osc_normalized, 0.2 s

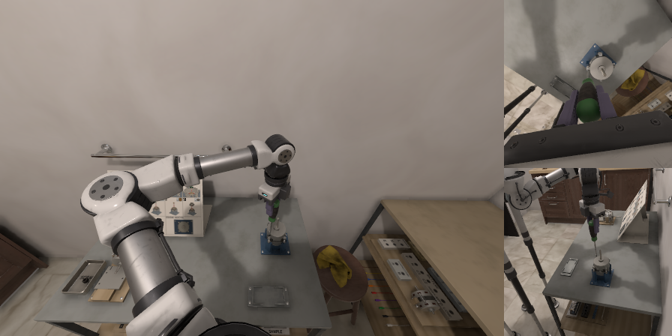R 608 -175 267, -1 0 -100, 62 -78 -1, 29. Base. Camera 255 -20 706, 79 -19 -58, -23 -97 0

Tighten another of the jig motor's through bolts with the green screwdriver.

[0.003, -0.002, -0.004, 0.001, 0.002, 0.718, 1.00, 0.000, 0.000, 0.000]
